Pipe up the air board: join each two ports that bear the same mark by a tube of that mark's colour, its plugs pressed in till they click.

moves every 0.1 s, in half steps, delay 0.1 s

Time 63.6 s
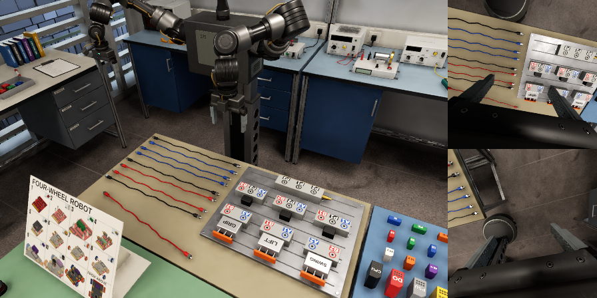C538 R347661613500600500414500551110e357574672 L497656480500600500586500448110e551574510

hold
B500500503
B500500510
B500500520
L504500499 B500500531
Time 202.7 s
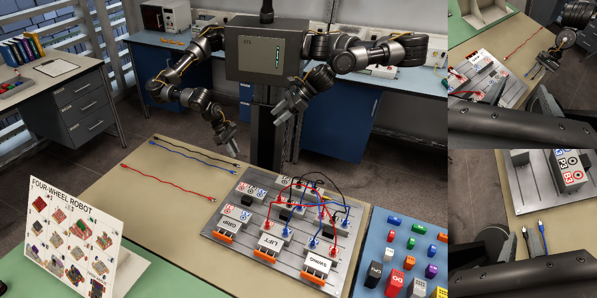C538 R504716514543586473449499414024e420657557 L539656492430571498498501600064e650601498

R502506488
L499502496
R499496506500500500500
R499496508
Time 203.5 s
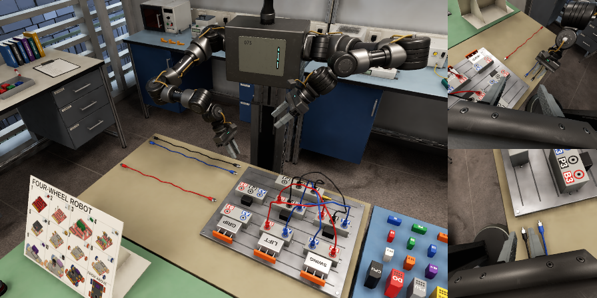C538 R504717512543587475449500414024e421657558 L540658489429571499498500600064e650601499

hold
R501508504497500494500
R500522502494498489500
R498540502491498483500
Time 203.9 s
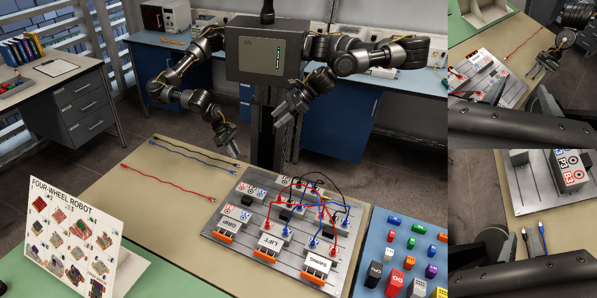C538 R504718512545586474449500414024e420658559 L540657489429571499498500600064e650601499

R498548502487498478500
R499550504486498476500
R498546502484498476500
R498534500489500481500
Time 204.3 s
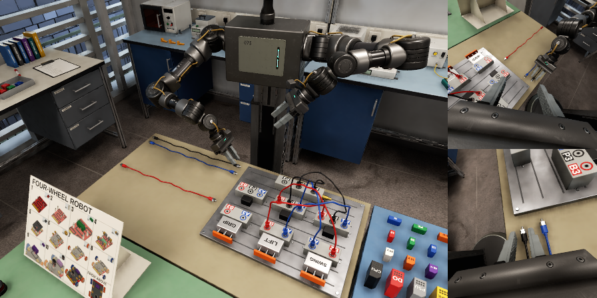C538 R504727512557576468451501413024e416669570 L539657489429571499498500600064e650601499

R498524500492500489500
R500512500
hold
R500502500
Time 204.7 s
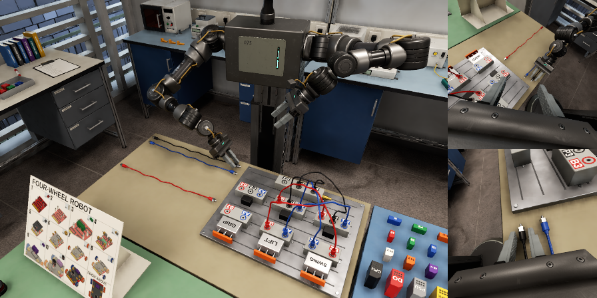C538 R504732512562571465451500413024e415675578 L540658489429571499498500600064e650601499

hold
R500500500500500500476
hold
hold
hold
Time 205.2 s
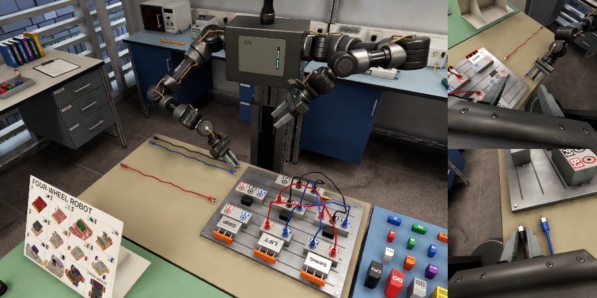C538 R504732512562571465451500413013e415675578 L540658489429571499498500600064e650601499

hold
hold
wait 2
R500470500
R500436500
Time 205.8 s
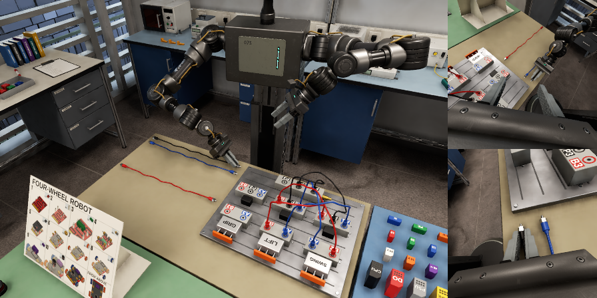C538 R504732513562571465451500413011e415675578 L540658489429571499498500600064e650601499

R498396500500500498500
R498372502499500496500e472428474
R497352505497500492500
R495340505494498489500
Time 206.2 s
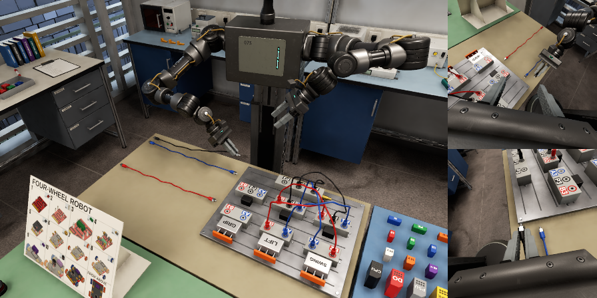C538 R503711513563569464450500413011e411667575 L540658489429571499498500600064e650601499

R493338505491498483500
R493336505489498479500
R493336505489500479500
R493336505489500479500e473424510
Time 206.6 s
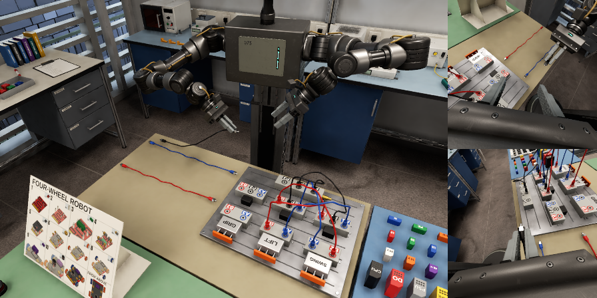C538 R502680514570560460451500413011e404652574 L540658489429571499498500600064e650601499

R495338505491500483500e477414506
R497342505494498489500
R498350502497498494500
R498360500
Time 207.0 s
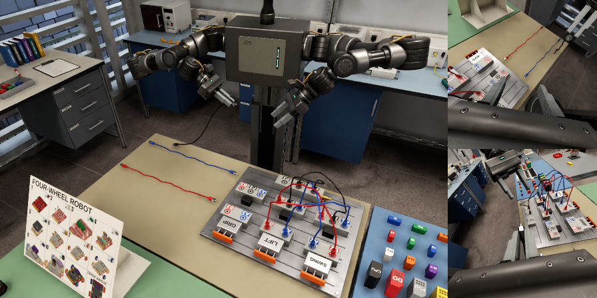C538 R501648515575551458451500413011e400636575 L539658489429571499498500600064e650601499

R500380500
R500402500
R502426500
R502440498
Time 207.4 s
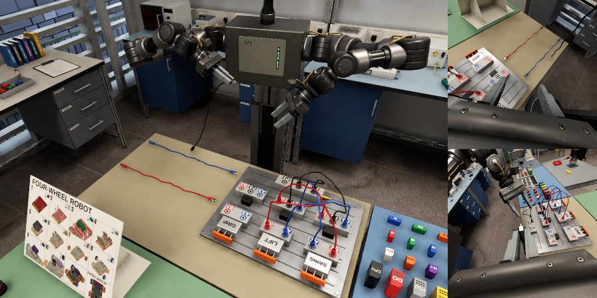C538 R501626515575550458451500413011e401620573 L540658489429571499498500600064e650601499

R511452492
R522460487
R534468481 L498504502
R543470473 L495512505
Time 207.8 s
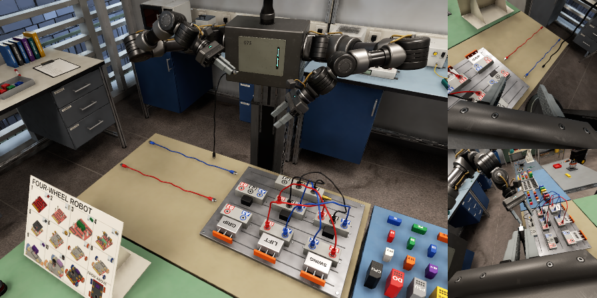C538 R503617513575550458451500413011e403613570 L539657489429571499498500600064e650601499

R548470467 L483526511
R551466462e544464457 L470540517
R556464457e552458456 L459556526
R560456455 L454564529
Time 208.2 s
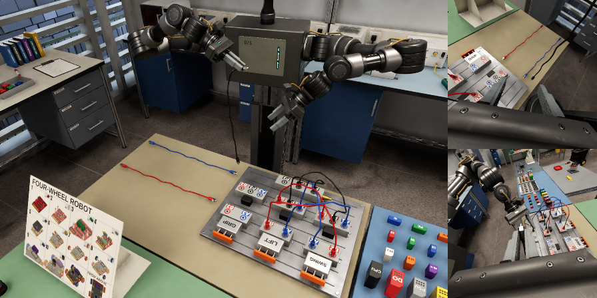C538 R513611506575550458451500413011e411607562 L536663492429571499498500600064e647602496

R557446459 L452568531
R544434467 L454568531
R523434478 L454568531
R504442487 L452568531e435542471
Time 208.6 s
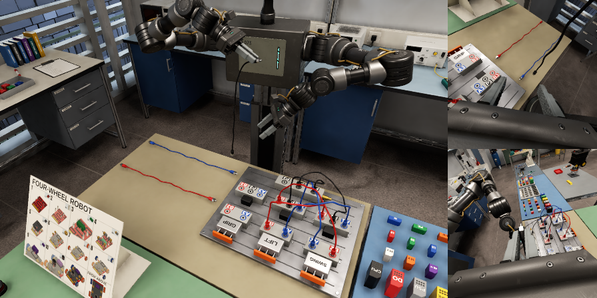C538 R523600498575551458451500413011e422597554 L527677498430571499498500600064e636609490

R495464493 L450566532
R493484493 L452566531
R495500493 L458562529
R497500492 L465552523
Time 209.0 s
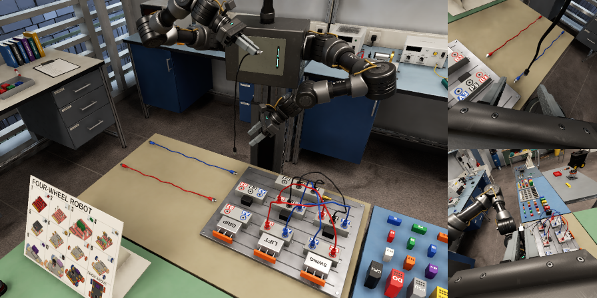C538 R522594497575550458451500413011e425591554 L517690504430571499498500600064e624618485

R499500494 L476534516
L487518508
hold
hold
